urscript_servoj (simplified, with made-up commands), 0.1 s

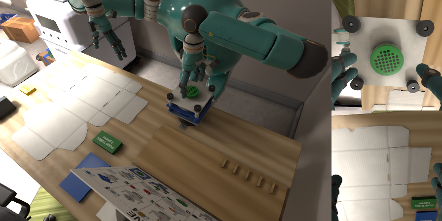R joints 116 77 -44 114 112 -115 -19, 439 -220 957, 0 0 -100, 0 100 0, 126, tips 0 -75 146, 12 74 147, -12 74 147. L joints 126 72 -60 121 113 -102 -98, 415 150 917, 0 0 -100, 100 0 0, 85, tips 0 52 145, 12 -50 147, -12 -50 147. Torso joints 292. Base. Camera 882 392 1406, -51 -40 -77, -55 83 -7
right: servoj([2.0297, 1.3488, -0.7612, 1.9875, 1.9619, -2.0034, -0.3305])
right: rq_move(0)
right: set_thumb([0.000, -0.075, 0.146])
right: set_index([0.012, 0.074, 0.147])
right: set_middle([-0.012, 0.074, 0.147])
left: servoj([2.1984, 1.2593, -1.0506, 2.1145, 1.9721, -1.7825, -1.7098])
left: rq_move(83)
left: set_thumb([0.000, 0.052, 0.145])
left: set_index([0.012, -0.050, 0.147])
left: set_middle([-0.012, -0.050, 0.147])
set_torso([0.292])
set_base([0.000, 0.000, 0.0000])

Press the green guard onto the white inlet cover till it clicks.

right: servoj([2.0263, 1.3494, -0.7619, 1.9894, 1.9605, -2.0008, -0.3310])
left: servoj([2.2889, 1.2778, -1.0290, 2.0899, 2.0694, -1.8390, -1.6983])
left: rq_move(0)
left: set_thumb([0.000, 0.073, 0.146])
left: set_index([0.012, -0.072, 0.147])
left: set_middle([-0.012, -0.072, 0.147])
set_torso([0.294])
set_base([0.000, 0.000, 0.0001])
